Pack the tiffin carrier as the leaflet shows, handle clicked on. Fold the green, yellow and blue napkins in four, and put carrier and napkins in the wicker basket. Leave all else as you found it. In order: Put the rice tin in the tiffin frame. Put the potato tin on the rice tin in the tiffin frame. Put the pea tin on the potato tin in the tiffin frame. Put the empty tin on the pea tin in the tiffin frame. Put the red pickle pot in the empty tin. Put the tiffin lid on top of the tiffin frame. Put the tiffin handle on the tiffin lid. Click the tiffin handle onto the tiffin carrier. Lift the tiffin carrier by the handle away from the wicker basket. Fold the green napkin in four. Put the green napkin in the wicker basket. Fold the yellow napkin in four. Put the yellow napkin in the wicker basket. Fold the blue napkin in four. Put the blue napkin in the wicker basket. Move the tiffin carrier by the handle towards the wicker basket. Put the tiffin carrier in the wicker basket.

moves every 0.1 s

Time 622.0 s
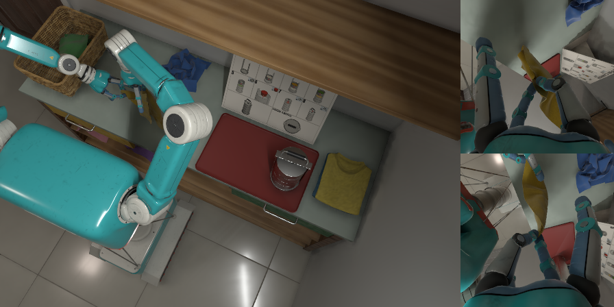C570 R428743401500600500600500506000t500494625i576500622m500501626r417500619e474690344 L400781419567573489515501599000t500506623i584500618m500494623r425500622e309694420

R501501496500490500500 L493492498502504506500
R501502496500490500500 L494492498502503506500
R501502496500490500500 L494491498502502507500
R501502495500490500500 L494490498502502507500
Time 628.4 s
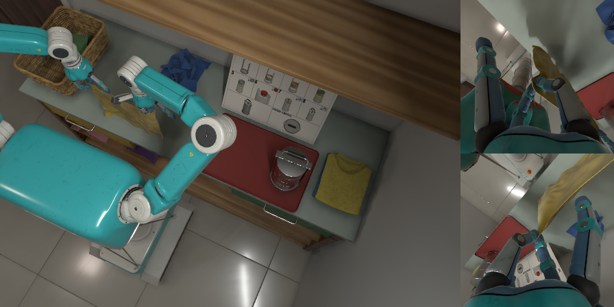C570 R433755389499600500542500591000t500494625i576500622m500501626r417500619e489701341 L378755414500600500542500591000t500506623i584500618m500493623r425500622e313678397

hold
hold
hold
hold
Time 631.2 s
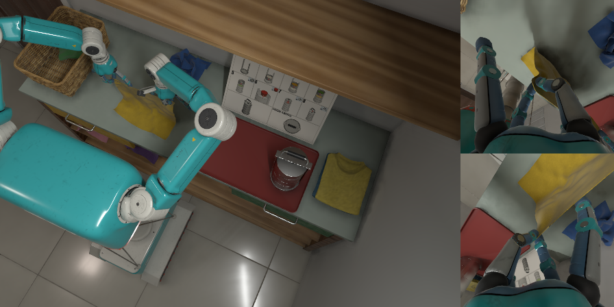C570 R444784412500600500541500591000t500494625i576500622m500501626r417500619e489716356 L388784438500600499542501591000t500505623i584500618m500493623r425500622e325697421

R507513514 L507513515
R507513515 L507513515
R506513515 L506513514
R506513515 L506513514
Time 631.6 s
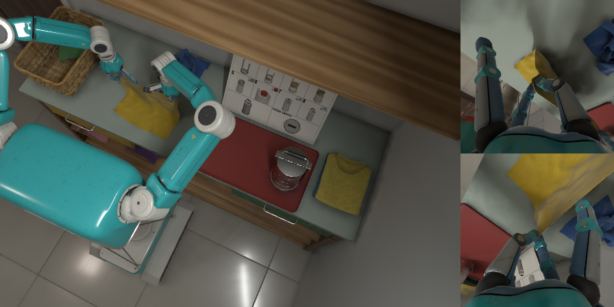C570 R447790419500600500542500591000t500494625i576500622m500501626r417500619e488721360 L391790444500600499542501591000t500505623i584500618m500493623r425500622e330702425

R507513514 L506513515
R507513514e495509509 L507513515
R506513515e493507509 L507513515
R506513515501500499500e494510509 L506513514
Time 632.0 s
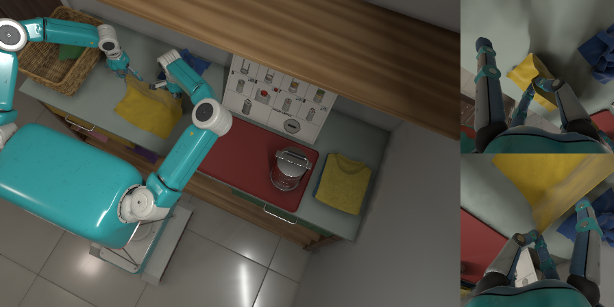C570 R450797426500600500542500591000t500494625i576500622m500501626r417500619e486725364 L395797451500600499542501591000t500505623i584500618m500493623r425500622e334709428

R507513514 L506513514
R507512514 L507513515
R507512515 L507513515
R506513515 L506513514
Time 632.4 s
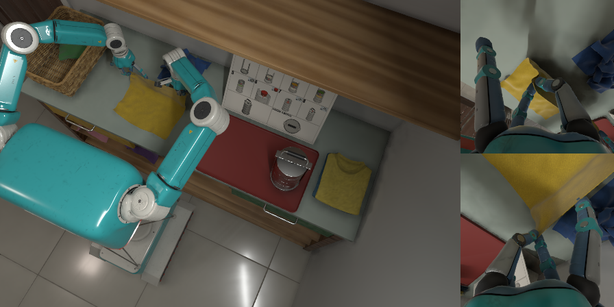C570 R453803432500600500542500591000t500494625i576500622m500501626r417500619e484731368 L398803458500600499542501591000t500505623i584500618m500493623r425500622e338716431

R506513514 L506513514501500500500
R506512513 L506511513
R505509511 L505510511
R504507509 L504508509
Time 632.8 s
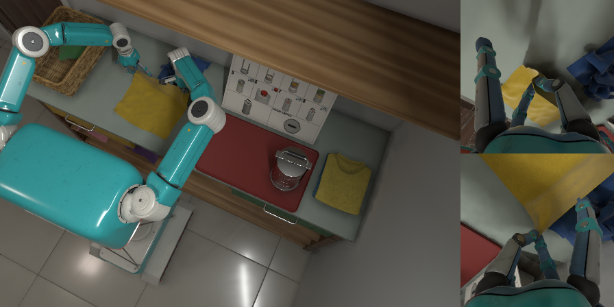C570 R456808438500600500542500591000t500494625i576500622m500501626r417500619e481736372 L400808464500600500542500591000t500505623i584500618m500493623r425500622e342723433

R503506507500500499500 L503506507
R502504505 L502504505
R502503504 L502502504
hold
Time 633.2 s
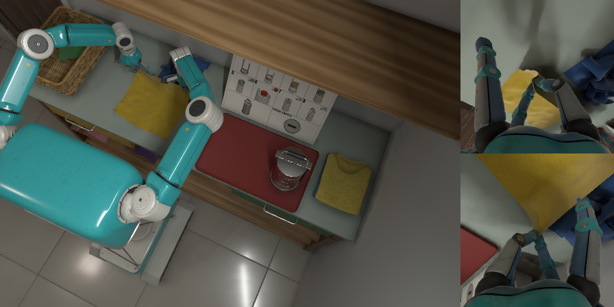C570 R457811440501600500542500591000t500494625i576500622m500501626r417500619e479739373 L401810466500600500542500591000t500505623i584500618m500493623r425500622e344727433

hold
hold
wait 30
R500498501 L501499502
R501498503 L502499504
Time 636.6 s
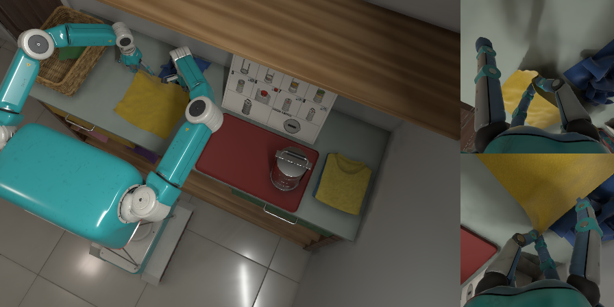C570 R457810441501600500542499591000t500494625i576500622m500501626r417500619e479739374 L402810467500600500542500591000t500505622i584500618m500493623r425500622e344728433

R502499506 L503499507
R503499507 L504498510
R504498508 L505498511
R504498509 L505499511
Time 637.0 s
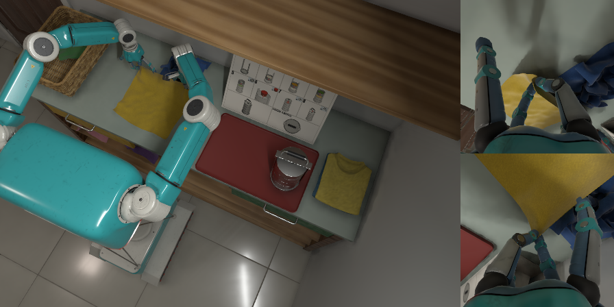C570 R459810444501600500542500591000t500494625i576500622m500501626r417500619e477741375 L403810471500600500542500591000t500505622i584500618m500493623r425500622e347732433

R504498508 L504499509
R503498506 L503499507
R502498504 L502498506
R501498503 L502498504
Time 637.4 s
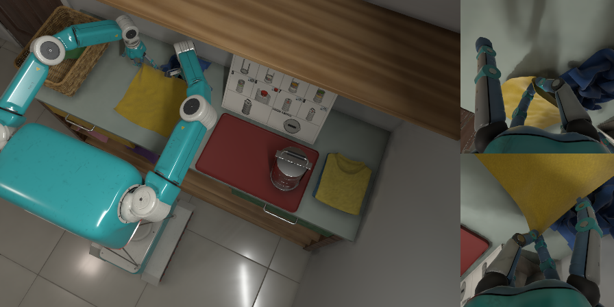C570 R460810447501600500542500591000t500494625i576500622m500501626r417500619e474743377 L405811475500600500542500591000t500505622i584500618m500493623r425500622e350736433

hold
hold
R500499499
hold
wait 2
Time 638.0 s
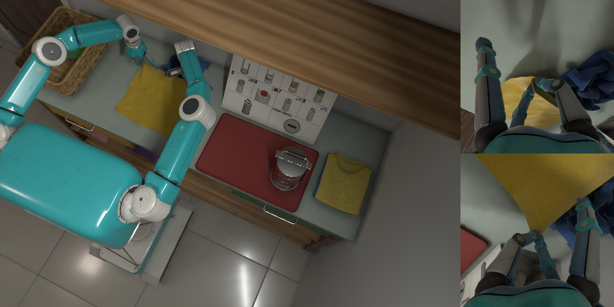C570 R460810448501600500542500591000t500494625i576500622m500501626r417500619e474743377 L405811475500600500542500591000t500505622i584500618m500493623r425500622e350737433

R499497497 L499497498
R497495495 L498495496
R496493493501501500500 L496493494501501499500
R495492491501502500500e507486493 L495492492502502499500
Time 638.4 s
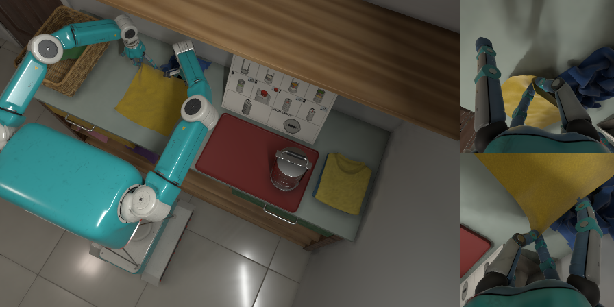C570 R459809446501600501543499590000t500494625i576500622m500501626r417500619e475742376 L404809474501600501542499591000t500505622i584500618m500493623r425500622e348734433

R494491488502502500500e509484493 L494490489502503499500
R493491486502502499500 L493489487502503499500
R493492484502503499500 L493489486502502499500e489478497
R492490485502503499500 L493490486503502499500e490478496
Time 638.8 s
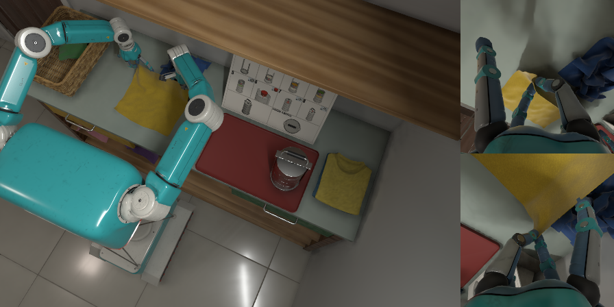C570 R456806440502600504546496589000t500494625i576500622m500501626r417500619e480735373 L402805468502600504546495589000t500505622i584500618m500493623r425500622e343725433

R492492484502502499500 L492492485503502498500e489479496
R491493484503500499500 L492493485503501498500e489481496
R491494485503500499500 L492493486503500498500
R491494484503500499500 L492494485503500498500
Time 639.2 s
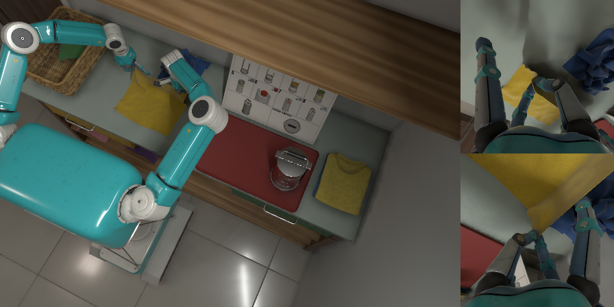C570 R453803434504600508547491588000t500494625i576500622m500501626r417500619e483729369 L398803462505599509547489588000t500505622i584500618m500493623r425500622e338716431

R490495484503500499500 L491496485503500499500
R490496484503500498500 L491497484503500499500
R491498484503500498500 L491498484503500498500
R491498484503500499500 L491499485503500498500e492489495
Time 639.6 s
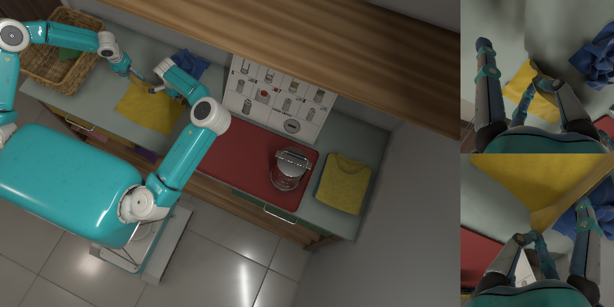C570 R449802427507599513547486587000t500494625i576500622m500501626r417500619e485725365 L395802456508599514547484587000t500505623i584500618m500493623r425500622e335709428

R491500484503500499500 L491500485503500499500e491493498
R491501485503500498500 L491502485503500499500e490496500
R490502485503500498500 L492503485503500498500e491497500
R491504484503500498500 L492504484503500498500e492498501
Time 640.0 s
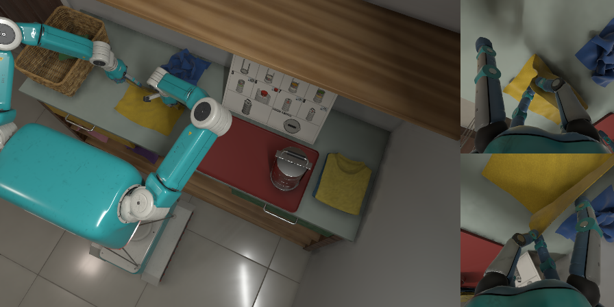C570 R445804421509598517546481586000t500494625i576500622m500501626r417500619e486723363 L391804450510598518546479586000t500505623i584500618m500493623r425500622e331707428

R492504484504500499500 L493504485503500498500e492499502
R491504484504500499500 L492505485503500499500e493501502
R491506485503500498500 L492507486503500499500e493503503
R492507486503500498500 L493507486503500498500e497501501
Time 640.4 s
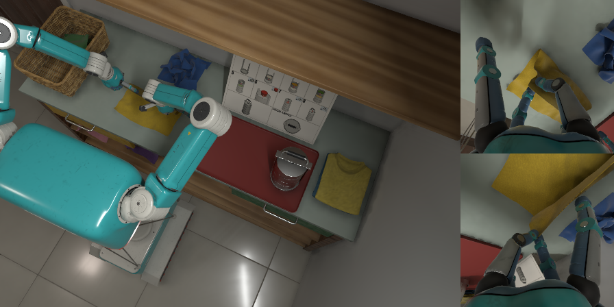C570 R441807415512597522546475585000t500494625i576500622m500501626r417500619e485721363 L388807444512597523546474585000t500505623i584500618m500493623r425500622e328707428

R492508486503500499500 L493508487503500498500e498502502
R493509486503499499500 L494508487503500499500e496506505
R493510487502500498500 L494509487502500499500e499506504
R493511487502500498500 L493510488502500499500
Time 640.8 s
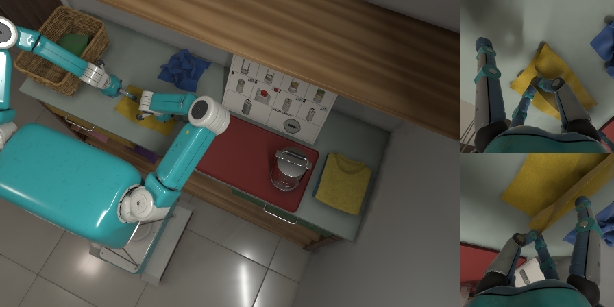C570 R438811409514596526545471584000t500494625i576500622m500501626r417500619e484721364 L385811439514595526545470584000t500505623i584500618m500493623r425500622e327709430

R494511487503500499500 L493510488503500499500
R494511488503500499500 L494511489
R494510490 L495510490501500499500
R495509492e496504505 L496509492501500499500
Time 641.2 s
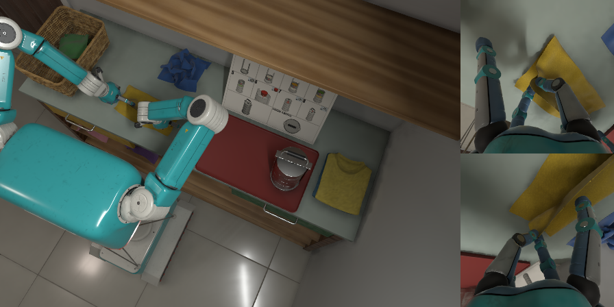C570 R436816405515595529545467583000t500494625i576500622m500501626r417500619e483724366 L383816435516594529545467583000t500505623i584500618m500493623r425500622e328711431

R497508493501500500500e496503504 L497507493
R497506494 L498506494501500500500
R498504495 L498504496
R499503497500500499500 L498503497
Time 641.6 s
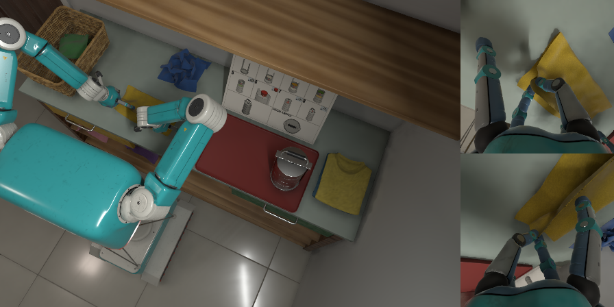C570 R435819403515594530545467583000t500494625i576500622m500501626r417500619e482725368 L382819433516594530544466583000t500505623i584500618m500493623r425500622e330713432

R499501498
hold
hold
R500499499
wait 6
R499500498 L499500498
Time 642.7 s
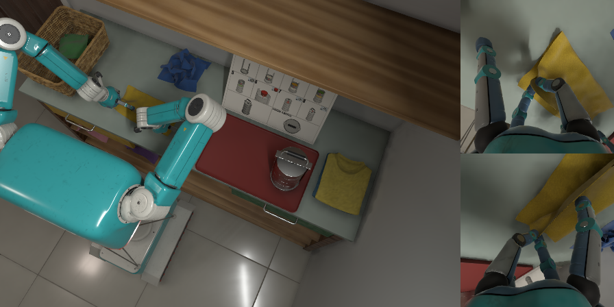C570 R435820403516594529544466583000t500494625i576500622m500501626r417500619e481726368 L382820433516594530545466583000t500505623i584500618m500493623r425500622e330714432

R499501497 L498501496
R498503495 L498503494
R498505494 L497504493e504504501
R498506493 L497506493e504505502
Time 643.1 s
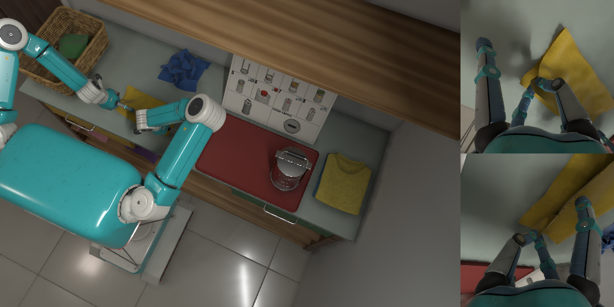C570 R434822401516594529544466583000t500494625i576500622m500501626r417500619e481727369 L381821431516594530544466583000t500505623i584500618m500493623r425500622e330715432

R497506494 L497506494e504507502
R497506495 L498506495e502507503
R498505496 L498505497e501507503
R499503498 L499504498e502505502
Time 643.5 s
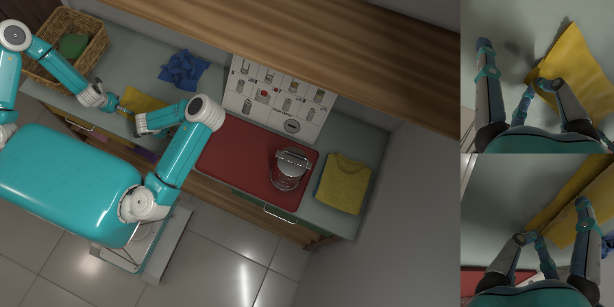C570 R433825399516594529544466583000t500494625i576500622m500501626r417500619e481730370 L380824429516594530544466583000t500505623i584500618m500493623r425500622e331717434

R500502498 L499502498
hold
hold
L500499500
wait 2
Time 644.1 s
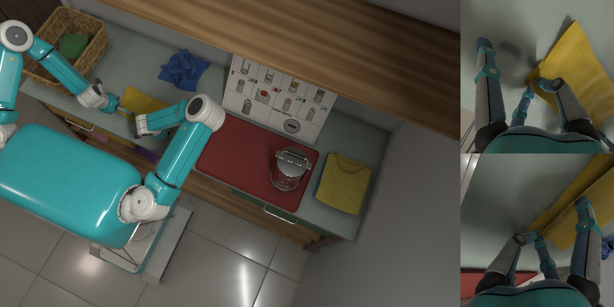C570 R433825399516594529544466583000t500494625i576500622m500501626r417500619e481730370 L380825429516594530545466583000t500505623i584500618m500493623r425500622e332718434

hold
Lt500475480r499500500
Rt500525481i504500498m500465471r496500497 Lt500481485i503500498m500530475r495500498
R499499500t500506492i511500494m500487488r493500495 Lt500497495m500510491r487500493
Rt500488498i515500491m500513496r488500491 Lt500512500i508500494m500491499r484500491
Rt500485498m500523499 Lt500515501i506500495m500485500r486500491
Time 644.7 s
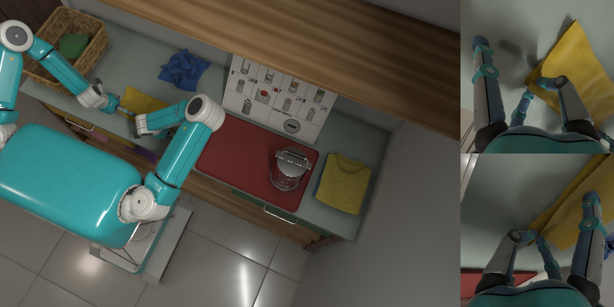C570 R433826399516594529544466583001t500489622i586500616m500504623r411500615e480730371 L380825429516594530544466583004t500510621i588500615m500492621r412500615e332718434

Rt500484500i511500492m500524497 Lt500517502m500482502r489500492
Rt500491500i508500493m500517500r495500495 Lt500508501i504500497m500489502
Rt500498501i506500495m500505500 Lm500496501r497500497
Rt500501500 Lt500499500r497500497
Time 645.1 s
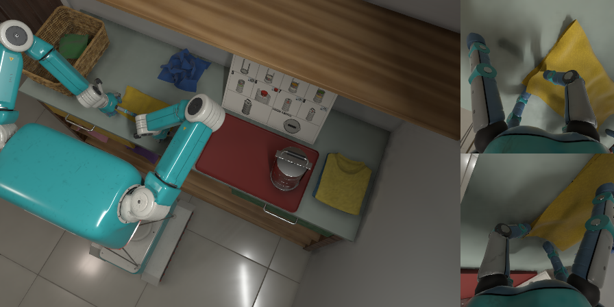C570 R433826399516594529544466583031t500478623i595500609m500523623r407500611e480730371 L380825429516594530544466583030t500522623i591500613m500478623r405500610e332718434

Rt500502500m500498501r498500498 Li503500497m500501500
Rr498500498 Li503500497
Rr498500498 Li503500497
Li502500498
Rr498500498
